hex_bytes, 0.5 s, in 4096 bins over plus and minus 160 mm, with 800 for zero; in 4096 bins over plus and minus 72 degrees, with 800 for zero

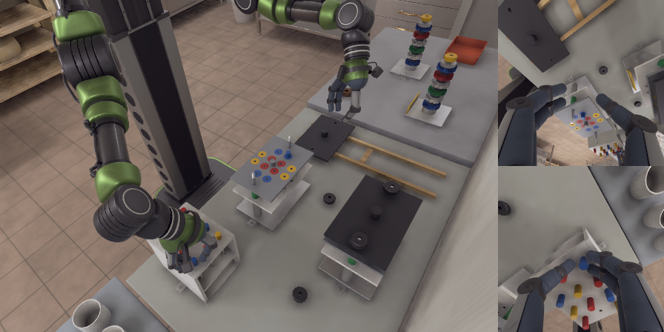R -175 631 316, 0 100 0, -94 0 -35, 16, tips 0 -17 145, 12 16 147, -12 16 147. L 203 546 691, -20 98 -9, 25 -4 -97, 43, tips 0 31 145, 12 -29 147, -12 -29 146. Base. Camera 800, -6 73 68, 100 9 0

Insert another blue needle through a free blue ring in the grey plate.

7EF804741800800800FFF80086E80280078980280078A803800800800800800800A7A800800800800800800800800800800800800
